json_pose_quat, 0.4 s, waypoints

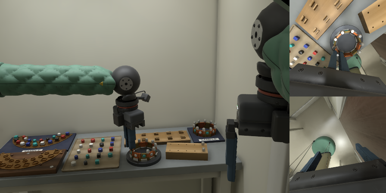R 354 -412 1018, 0 0 -100, 0 -100 0, 110. L 681 -69 871, 0 0 -100, -64 -77 0, 8. Base. Camera -13 -324 1256, 92 26 -30, 26 -96 -6
{"right": {"position": [0.354, -0.412, 1.018], "rotation": [0.001, -1.000, 0.000, 0.001], "gripper": 0.110}, "left": {"position": [0.681, -0.069, 0.871], "rotation": [0.001, -0.940, 0.341, -0.001], "gripper": 0.008}, "base": [0.000, 0.000, 0.000]}

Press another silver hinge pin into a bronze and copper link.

{"left": {"position": [0.681, -0.068, 0.865], "rotation": [0.002, -0.940, 0.340, -0.001], "gripper": 0.000}}
